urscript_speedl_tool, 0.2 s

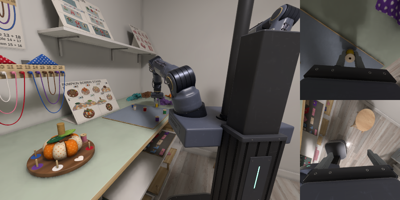R 675 6 1064, 0 100 0, 99 0 11, 110. L 73 342 1245, 0 100 0, 100 0 8, 27. Base. Camera 378, 1 23 97, 100 -3 0

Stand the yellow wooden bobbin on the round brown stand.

speedl(in_tool([0.000, 0.000, 0.000, 0.00, 0.00, 0.00]), a=5) # right
rq_move(0) # right
speedl(in_tool([-0.110, -0.094, -0.112, 0.00, 0.00, 0.00]), a=5) # left
rq_move(254) # left
set_base([0.000, 0.000, 0.00])
